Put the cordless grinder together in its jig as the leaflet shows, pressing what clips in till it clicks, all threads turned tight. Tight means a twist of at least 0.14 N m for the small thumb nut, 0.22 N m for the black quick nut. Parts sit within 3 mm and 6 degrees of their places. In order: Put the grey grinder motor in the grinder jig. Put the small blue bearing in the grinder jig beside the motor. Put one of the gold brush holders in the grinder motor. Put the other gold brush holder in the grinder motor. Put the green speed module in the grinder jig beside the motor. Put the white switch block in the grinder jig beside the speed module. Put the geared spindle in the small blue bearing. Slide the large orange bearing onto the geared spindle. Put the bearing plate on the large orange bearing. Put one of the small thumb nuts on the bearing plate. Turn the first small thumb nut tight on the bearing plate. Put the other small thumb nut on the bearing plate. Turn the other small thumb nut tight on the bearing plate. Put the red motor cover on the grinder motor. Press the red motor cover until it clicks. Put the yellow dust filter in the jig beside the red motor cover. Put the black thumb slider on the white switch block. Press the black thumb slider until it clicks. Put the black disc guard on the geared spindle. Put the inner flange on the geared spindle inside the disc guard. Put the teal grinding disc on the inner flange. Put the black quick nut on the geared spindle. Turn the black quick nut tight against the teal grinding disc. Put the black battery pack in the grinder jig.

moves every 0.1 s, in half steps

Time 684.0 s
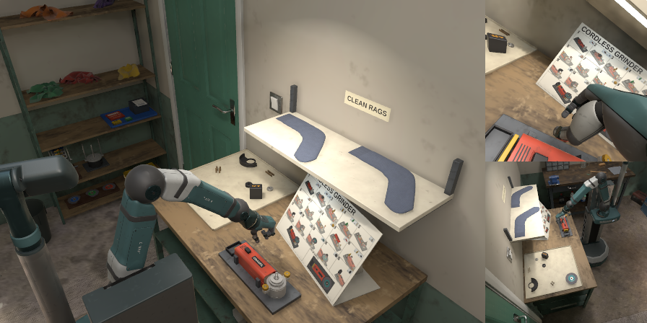C532 R510758522493599514591500541011t515528624i515565626m506543574e434651458

R545508518510516503500
R523504509
R508500502503502499500
R503500499
hold
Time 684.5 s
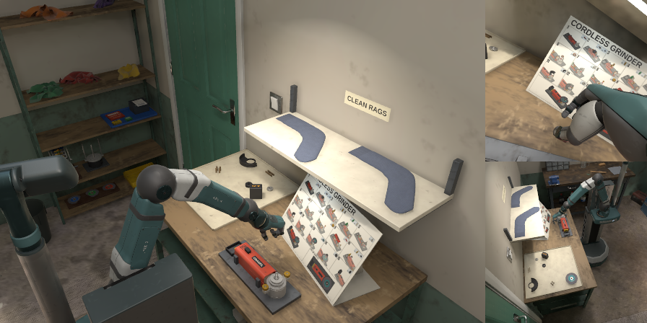C532 R517759525493598520594500534011t515528624i515565626m506543574e438653461

R500500500500500500500
hold
Rt500496501i500506501m500500504
Rt500484503i500519502m499505523
Rt500470501i501531500m498528544
Rt500466498i504529498m497552544
Rt500474496i506522496m499552527
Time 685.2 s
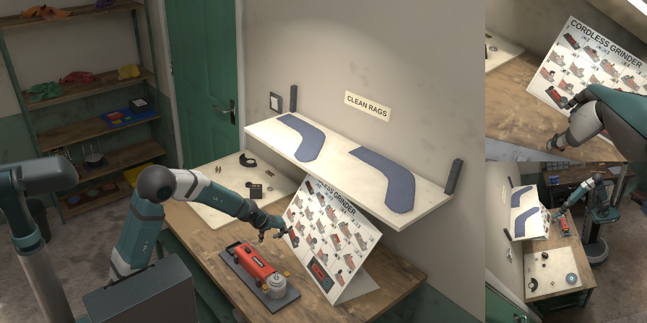C532 R517759525493598520594500534063t515502626i517594627m504567618e438653461

Rm500538508
Rm501519501
hold
Ri500501500m500503499
hold
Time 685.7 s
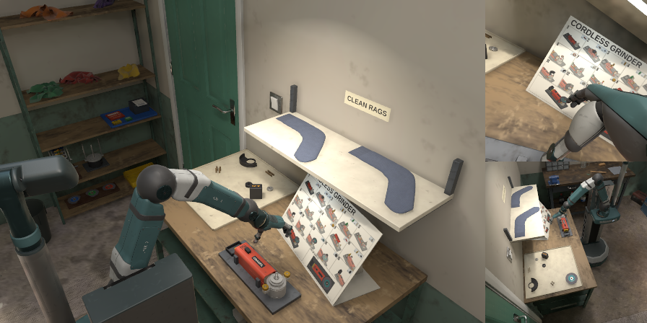C532 R517759525493598520594500534096t515488623i521606624m504606625e438653461

B502500500
B507500500
B515500500
B523500500
B531500500
